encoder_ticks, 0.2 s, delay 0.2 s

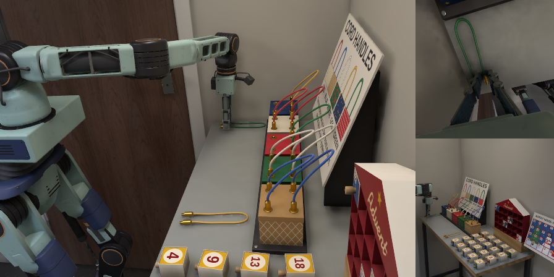R joints -4 92 81 68 96 -83 70, 505 377 22, -7 0 -100, 2 -100 0, 21. Torso joints 413. Base. Camera 726 -816 584, -22 86 -45, 98 19 -11
2004,3091,2974,2825,3136,1108,2847,21,413,0,0,2048

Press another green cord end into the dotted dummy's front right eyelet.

2003,3092,2972,2824,3135,1109,2843,0,413,0,0,2048
